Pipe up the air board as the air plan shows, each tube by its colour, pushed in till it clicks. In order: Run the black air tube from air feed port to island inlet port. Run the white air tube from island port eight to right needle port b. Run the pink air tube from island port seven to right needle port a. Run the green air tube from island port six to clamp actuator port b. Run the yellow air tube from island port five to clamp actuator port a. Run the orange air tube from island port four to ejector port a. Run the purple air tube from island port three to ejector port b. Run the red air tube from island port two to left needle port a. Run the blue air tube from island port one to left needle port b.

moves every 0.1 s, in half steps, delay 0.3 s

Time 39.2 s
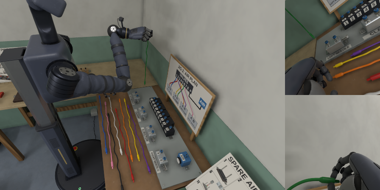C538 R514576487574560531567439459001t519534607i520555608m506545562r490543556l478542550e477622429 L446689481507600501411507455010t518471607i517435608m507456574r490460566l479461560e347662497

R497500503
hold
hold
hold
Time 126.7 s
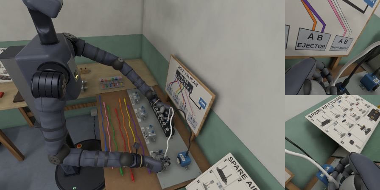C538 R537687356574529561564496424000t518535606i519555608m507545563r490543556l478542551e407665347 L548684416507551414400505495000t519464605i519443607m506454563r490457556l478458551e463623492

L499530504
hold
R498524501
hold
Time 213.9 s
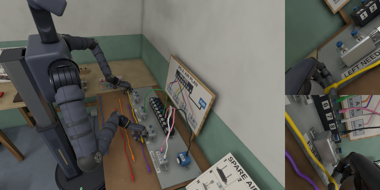C538 R506699388533578447594478526001t518534606i519556608m507545563r490543556l478542551e448647331 L478705513521598506406522474001t517466606i518443608m507455563r490457556l478458551e405614554

L501510498536490512500m500501503r500501503e556512463
L500508500537492510500t500501501m500500503l501501502e550516460
L498508499537492510500r500500502
L498508499536492512500m500500502l500500501
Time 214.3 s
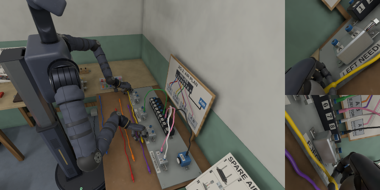C538 R506699388533578447594478526001t518534606i519556608m507545563r490543556l478542551e448647331 L478706514516596522406522474001t517466605i519443607m507456566r490458559l478459554e412615550

L498508499536492512500i500501501r500500501l500500501
L498508501536492512500
L498508501535492509500e536522450
L498508501523494506500m500500501r500500501
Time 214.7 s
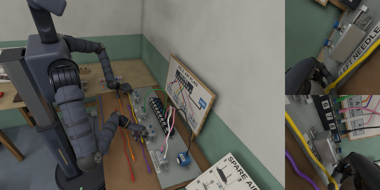C538 R506699388533578447594478526001t518534606i519556608m507545563r490543556l478542551e448647331 L478706514508588547406522474002t517467606i519444607m507456569r490459562l479460556e421619542

Lt500499499
hold
hold
R502496501t500510495i502490494m500500501r500500501l500500501 L499504504t501495497i501505499
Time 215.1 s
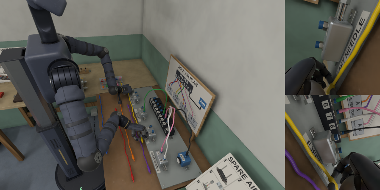C538 R506699388533578447594478526001t518534606i519556608m507545563r490543556l478542551e448647331 L478705514500576566406522474002t517467607i519444607m507457570r490459562l478460556e428622533

R502494501t501517491i503484490 L499500504t502488494i502511496m500500499r500500499l500500499
R502488501508500502500t502520488i504481486 L497488503494500500500t502482490i503517491m500500497r500500497l500499498
R500484500515500504500l501500499 L497476503484500498500t502482490i503517489l501499498
R498480499523500506500t503520488i504481486m500500499r500500499 L502464501477500494500t502480489i503519488m500500497r500500497l501499498
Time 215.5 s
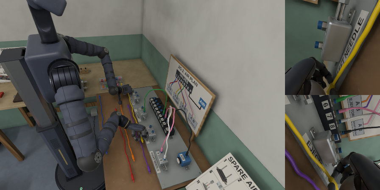C538 R506699388533578447594478526001t518534606i519556608m507545563r490543556l478542551e448647331 L478705514500575566406522474001t517467606i519444607m507457571r490459563l478460557e429622533

R498478501531500508500 L505456495470500490500m500500497r500499497l500499498
R498478506535502507500 L509454490465502491500t503481489m500500497l500500498
R499482512537502508500 L512456487463502490500i504518487m500500497r500499498l500499498e470462542
R497486518537502510500 L512458485463502490500e472464536
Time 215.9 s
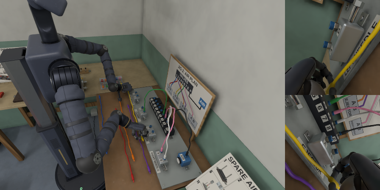C538 R506696389530584455595479523000t517535606i519556608m507545564r490543557l478542551e449643327 L478701514501582558406521472000t517465605i519445608m507456567r490459560l479459554e426618539

R495488519537502510500 L515458481463502490500m500499499r500499498
R494488521537506508500 L518456478463504492500
R494490523538510506500 L519456476463504492500
R493492525536514506500e491500495 L519456476465506493500
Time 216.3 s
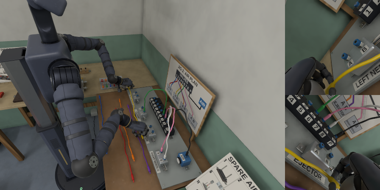C538 R506693391525594476596479517000t517535606i519556608m507545563r490543556l478542551e448636321 L480693511508592538408521468000t516465606i519445608m507456564r490458557l478458552e419611548

R493492525532518505500e486512505 L519458476467508493500
R495492526529524502500e477528515 L521460477469508494500
R493494525527526499500e471536521 L521462477471510494500
R494494523526528497500e468540527 L521466475472510495500
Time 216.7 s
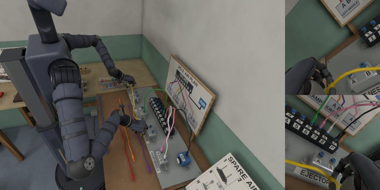C538 R504691397518598501598482506000t517535606i519556608m507545563r490543556l478542551e446634318 L484684505515598511408518465000t516465606i519445608m507456563r490457556l478458551e412606553

R494496521523530498500 L523468475474510495500
R494496523522530496500 L525472476474510495500e499484504
R494496523522530494500 L526474474474510497500e501486502
R494496523522530494500 L528476472474510497500e507492498
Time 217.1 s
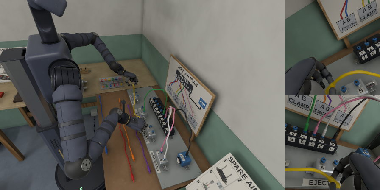C538 R503689404520596521597484482000t517536606i519556608m507544563r490543556l478542551e441641322 L489674498519597485406514468000t516465606i519445608m507456563r490457556l478458551e408602556

R494496523522530494500 L531476469474510497500
R493496525523530492500 L533478470476510498500
R493496527522530489500 L536482468476510498500
R492494529520530489500 L540484465473510499500
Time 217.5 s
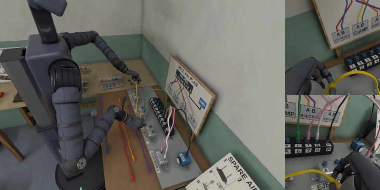C538 R502687409529590531590486458000t516536606i519556608m507544563r490543556l478542551e432650330 L495668492520592466404511473000t516465606i519445608m507456563r490457556l478458551e409600557

R492494529520530489500t504519490e468530556 L543488464473510499500
R492494529520530487500 L545490464475508500500
R492494529518530486500 L545494463475508500500
R492492531519530484500 L548496459475508500500
